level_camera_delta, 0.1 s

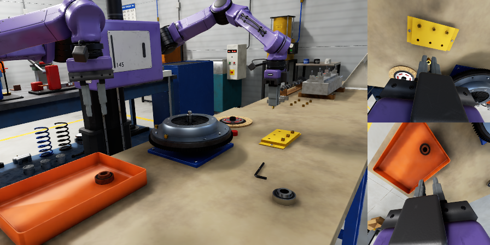R -215 140 627, 1 100 0, 94 -1 34, 22. L 328 222 989, -1 100 0, -62 -1 -78, 12. Base. Camera 361, -1 28 96, 100 5 0

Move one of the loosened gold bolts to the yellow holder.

R500500499 L529552521500500499488 B500500500
